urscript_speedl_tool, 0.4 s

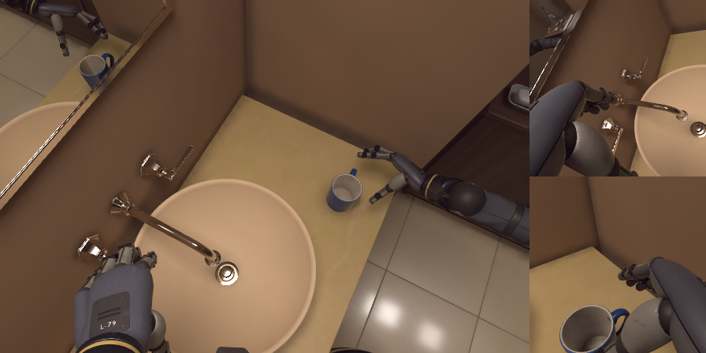R 283 840 363, -71 70 -1, -18 -17 97, 96, tips 15 -12 123, 21 106 124, 4 106 125, -13 107 122, -28 104 102. L -120 475 33, 0 100 0, 30 0 -95, 96, tips 15 12 123, 21 -106 124, 4 -106 125, -13 -107 122, -28 -104 102. Camera 1784, 3 92 39, 100 -3 0

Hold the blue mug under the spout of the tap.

speedl(in_tool([0.021, -0.008, 0.085, 0.00, 0.00, 0.00]), a=5) # right
rq_move(0) # right
set_thumb([0.000, 0.000, 0.000]) # right
set_index([0.000, 0.000, 0.000]) # right
set_middle([0.000, 0.000, 0.000]) # right
set_ring([0.000, 0.000, 0.000]) # right
set_little([0.000, 0.000, 0.000]) # right
speedl(in_tool([0.000, 0.000, 0.000, 0.00, 0.00, 0.00]), a=5) # left
rq_move(0) # left
set_thumb([0.000, 0.000, 0.000]) # left
set_index([0.000, 0.000, 0.000]) # left
set_middle([0.000, 0.000, 0.000]) # left
set_ring([0.000, 0.000, 0.000]) # left
set_little([0.000, 0.000, 0.000]) # left
